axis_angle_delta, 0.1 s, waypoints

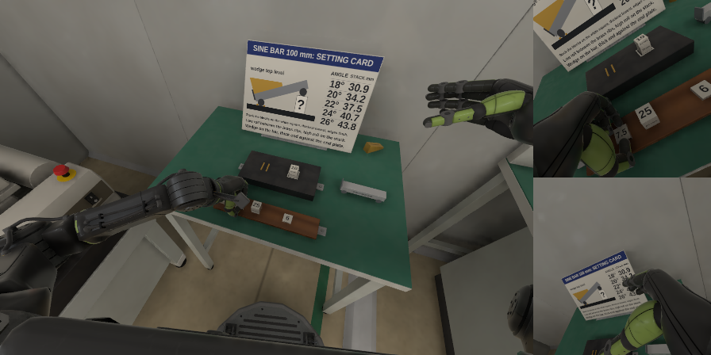R 445 -249 1130, 37 84 -39, 91 -42 -4, 96, tips 15 -12 123, 21 106 124, 4 106 125, -13 107 122, -28 104 102. L 407 110 810, -4 -16 -99, -97 23 0, 10, tips 17 -29 107, 18 -63 108, 6 -44 72, -10 -40 64, -21 -39 58. Base. Camera 97 6 1331, 63 6 -78, 9 -100 0

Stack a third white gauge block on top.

right position: 0.0 0.0 0.0
left position: 0.0 0.0 0.0; rotation: 0.84 -0.34 -0.42 0.3; gripper: 0.0; thumb: 0.0 -0.7 -0.3; index: 0.1 0.9 -0.4; middle: 0.0 0.0 -0.3; ring: 0.0 0.0 -0.4; little: 0.0 0.0 -0.3
base: 0.0 0.0 0.0
